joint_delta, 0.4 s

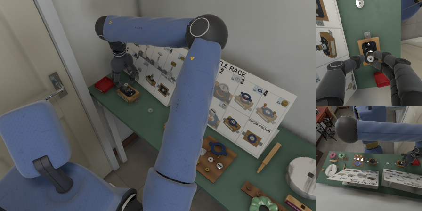R joints 124 0 -105 95 -71 32 40, 661 218 91, 1 0 -100, -83 56 -1, 22, tips 0 -23 177, 15 22 178, -15 22 178. Torso joints 456. Base. Camera -47 -351 930, 57 32 -76, 42 -90 -6

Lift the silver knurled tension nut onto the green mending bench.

R470506539496450475846501t500500500i500500500m500500500 B500500500
